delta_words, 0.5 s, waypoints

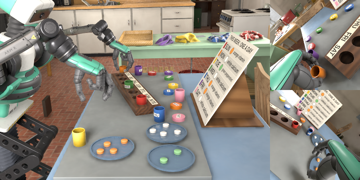R -128 300 809, 0 100 0, 99 0 14, 47, tips 15 16 124, 23 77 126, 6 77 126, -10 41 66, -21 39 59. L -70 386 1422, 0 100 0, -100 0 3, 32, tips 15 -21 124, 24 -68 125, 6 -67 125, -10 -40 66, -21 -39 59. Base. Camera 434, -1 33 94, 100 3 0

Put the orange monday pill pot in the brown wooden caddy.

R near 1 open 1t500499500i500500500r500500500l500500500 L right 10 up 62 near 60 cw 2 close 18t501483496i499509498m500506497r500500495l500500497 B500500500
